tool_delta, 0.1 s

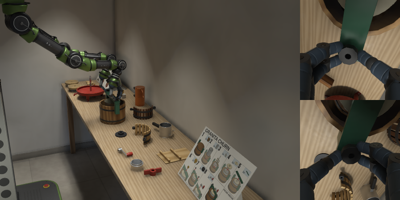R -224 741 2071, 10 99 11, 63 -15 76, 20, tips 0 -19 145, 12 18 147, -12 18 146. L -313 741 2269, 14 99 7, -86 15 -49, 19, tips 0 18 145, 12 -18 146, -12 -18 146. Base. Camera 1753, 1 34 94, 100 -2 0

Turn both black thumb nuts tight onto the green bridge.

R502499498501489581486t500513495i500488496m500491497 L499501498499511582485t500488496i500511496m500510497 B500500500
